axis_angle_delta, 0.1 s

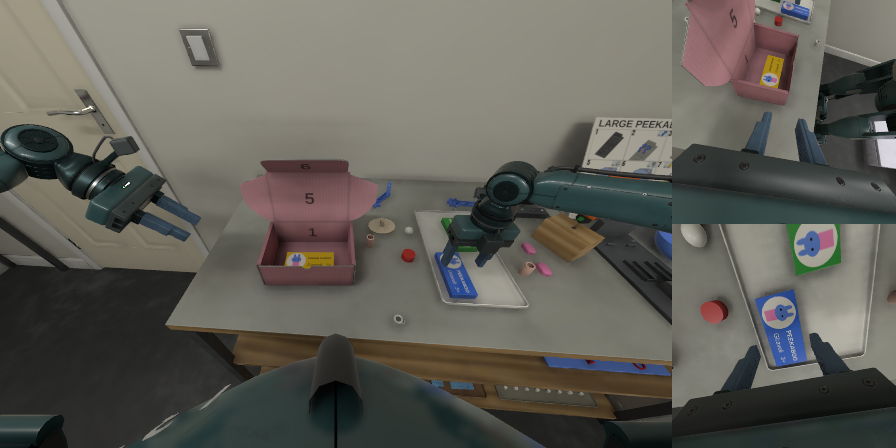R 433 -294 68, 0 1 -100, -3 -100 -1, 70. L 423 285 188, 0 -70 -71, -100 0 0, 34. Base. Head 0 43. Camera 112 0 484, 73 0 -68, 0 -100 0

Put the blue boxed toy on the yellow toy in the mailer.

right position: -0.1 0.0 -2.3; rotation: -0.11 -0.74 0.66 0.2
left position: 0.0 0.0 0.0
base: 0.0 0.0 0.0
head: 0.1 0.0
